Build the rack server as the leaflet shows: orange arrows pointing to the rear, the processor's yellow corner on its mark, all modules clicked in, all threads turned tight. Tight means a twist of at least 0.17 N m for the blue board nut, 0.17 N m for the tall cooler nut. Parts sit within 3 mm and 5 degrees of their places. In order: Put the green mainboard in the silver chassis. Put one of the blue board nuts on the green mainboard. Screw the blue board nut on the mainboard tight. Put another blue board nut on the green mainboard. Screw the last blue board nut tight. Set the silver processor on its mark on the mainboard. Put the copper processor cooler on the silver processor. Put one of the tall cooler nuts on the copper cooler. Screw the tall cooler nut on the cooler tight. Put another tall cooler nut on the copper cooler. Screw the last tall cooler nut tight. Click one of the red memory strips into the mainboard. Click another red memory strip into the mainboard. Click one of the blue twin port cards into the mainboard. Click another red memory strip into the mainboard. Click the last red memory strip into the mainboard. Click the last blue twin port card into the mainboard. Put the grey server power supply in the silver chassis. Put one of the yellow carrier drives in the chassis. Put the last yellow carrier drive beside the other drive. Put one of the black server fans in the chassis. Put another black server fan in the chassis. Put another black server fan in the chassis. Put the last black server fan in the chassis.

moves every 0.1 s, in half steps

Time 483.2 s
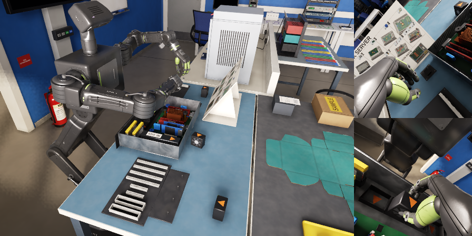C534 R467671521483599501406484529034t516522624i523570625m507571625r490542556l478542551e470623449 L512641582502600500416502554013t515467625i524439625m507439625r490460566l478461560e434609641

R494504494507500496500
Re498498494
hold
hold
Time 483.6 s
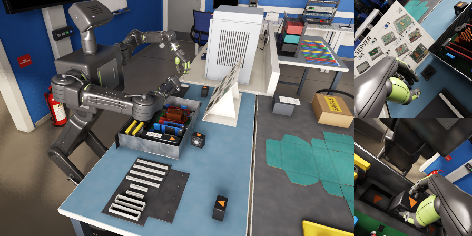C534 R467672521485599504405484529034t516522624i523570625m507571625r490542556l478542551e470623447 L512641582502600500416502554013t515467625i524439625m507439625r490460566l478461560e433608641

hold
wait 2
R497500499t502531490i499484496m499486496r500501501l500500501
R497504497t505548476i498475491m499477490
R497510497t507555469i497471488m498473487
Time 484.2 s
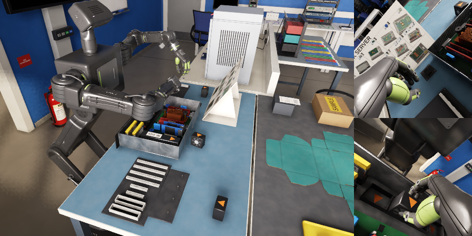C534 R466672521485599504405484529032t515523624i524570625m507570625r490543557l478542551e470623447 L512641582502600500416502554013t515467625i524439625m507439625r490460566l478461560e433608641

R497514497t507555468i496470488m498472487r500500499
R496516499
R496518501l501500499
R495524497
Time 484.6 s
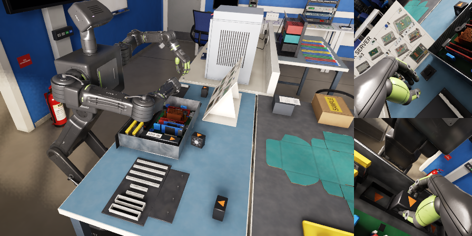C534 R467674521485599504406485529031t518523624i527569625m510570624r490543556l478542551e470624447 L512641582502600500416502554013t515467625i524439625m507439625r490460566l478461560e433608641

R494528495t506555468
R494530495e495528504
R494532495e494536506
R494534495
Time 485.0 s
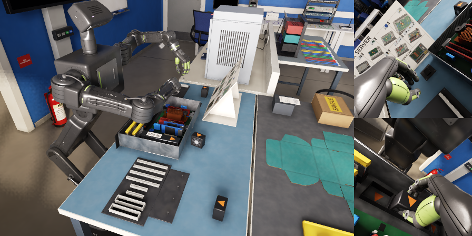C534 R467674521485599505406485529031t518523624i528569625m511570624r490543556l479542551e469627447 L512641582502600500416502554013t515467625i524439625m507439625r490460566l478461560e434609641

hold
R494536495
hold
R499498498500500500500
hold
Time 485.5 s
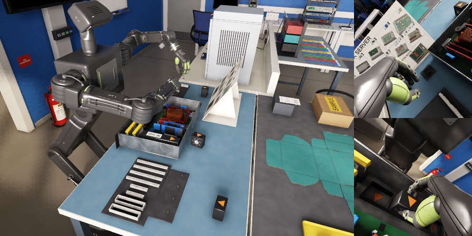C534 R467674521486599504406486529031t518523624i528569625m511570625r490543556l479542551e469627447 L512641582502600500416502554013t515467625i524439625m507439625r490460566l478461560e433609641

hold
hold
hold
R497502497
R497502497501498502500
